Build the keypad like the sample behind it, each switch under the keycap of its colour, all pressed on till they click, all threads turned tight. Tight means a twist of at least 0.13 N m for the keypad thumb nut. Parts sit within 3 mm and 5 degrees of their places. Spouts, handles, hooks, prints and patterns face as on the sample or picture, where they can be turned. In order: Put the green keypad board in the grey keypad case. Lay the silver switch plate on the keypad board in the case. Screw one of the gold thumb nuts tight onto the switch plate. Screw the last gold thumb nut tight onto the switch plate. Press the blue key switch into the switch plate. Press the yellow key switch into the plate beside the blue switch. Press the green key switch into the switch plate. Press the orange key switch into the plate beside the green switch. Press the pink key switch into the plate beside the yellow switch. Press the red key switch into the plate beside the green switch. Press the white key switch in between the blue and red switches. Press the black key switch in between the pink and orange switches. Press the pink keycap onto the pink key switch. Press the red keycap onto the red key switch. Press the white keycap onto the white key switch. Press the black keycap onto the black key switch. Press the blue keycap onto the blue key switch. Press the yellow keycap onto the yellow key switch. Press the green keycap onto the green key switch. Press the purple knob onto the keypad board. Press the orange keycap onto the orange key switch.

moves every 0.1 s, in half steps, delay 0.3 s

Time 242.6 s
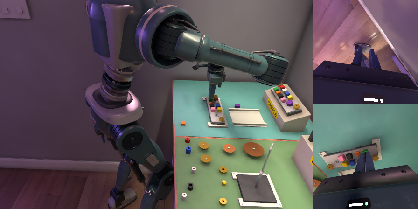C535 R566651480501600500505500600005e587580410 L428764528499600498584502554021e451638522

R500528498
R500536498
R500538498498500502500
hold
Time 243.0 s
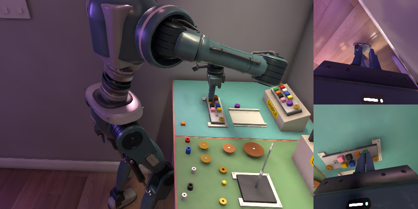C535 R566652480501600500505500600005e587580410 L428764528500600498584501554021e451638522

hold
R500518500
R500500500
R502486500
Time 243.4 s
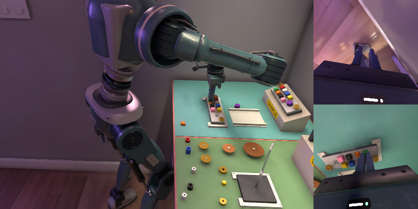C535 R566652480501600499505500600005e587581411 L428764528500600498584501554021e451638522

R504476500502502500529
R512480498502516500500
R524490497500530500500
R530494497500538500500
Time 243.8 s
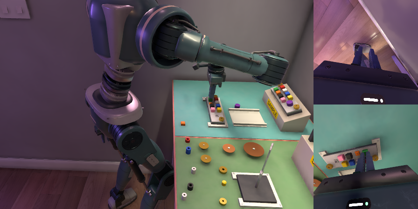C535 R567650480501600499505501600006e587580411 L428764528499600498584502554021e452638522

R528496495500538500500
R528498493500538500500
R528500495500538500500
R528500495500536500500
